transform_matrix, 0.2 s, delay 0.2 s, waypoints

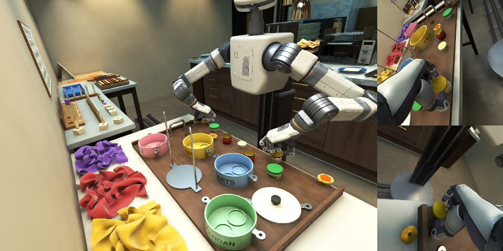R 345 -38 10, 0 0 -100, -94 34 0, 32, tips 15 14 108, 16 79 109, 6 44 74, -10 40 66, -22 39 59. L 273 408 40, 0 0 -100, -65 76 0, 24, tips 16 -20 107, 16 -74 107, 6 -44 68, -10 -41 60, -21 -41 54. Base. Camera 768 867 488, -31 -85 -43, -92 38 -10
right matrix: -0.339 -0.941 0.002 0.345 -0.941 0.339 0.001 -0.038 -0.002 -0.001 -1.000 0.010; gripper: 0.032; thumb: 0.015 0.014 0.108; index: 0.016 0.079 0.109; middle: 0.006 0.044 0.074; ring: -0.010 0.040 0.066; little: -0.022 0.039 0.059
left matrix: -0.763 -0.646 0.002 0.273 -0.646 0.763 0.003 0.408 -0.004 0.001 -1.000 0.040; gripper: 0.024; thumb: 0.016 -0.020 0.107; index: 0.016 -0.074 0.107; middle: 0.006 -0.044 0.068; ring: -0.010 -0.041 0.060; little: -0.021 -0.041 0.054
base: 0.000 0.000 0.000

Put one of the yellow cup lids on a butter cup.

right matrix: -0.340 -0.940 0.002 0.345 -0.940 0.340 0.002 -0.038 -0.002 -0.001 -1.000 0.010; gripper: 0.033; thumb: 0.015 0.015 0.108; ring: -0.010 0.040 0.065; little: -0.021 0.040 0.057
left matrix: -0.762 -0.648 0.001 0.273 -0.648 0.762 0.001 0.408 -0.001 0.000 -1.000 0.026; gripper: 0.021; thumb: 0.016 -0.022 0.106; index: 0.017 -0.071 0.107; middle: 0.006 -0.044 0.067; little: -0.021 -0.040 0.055
base: 0.000 -0.001 0.000
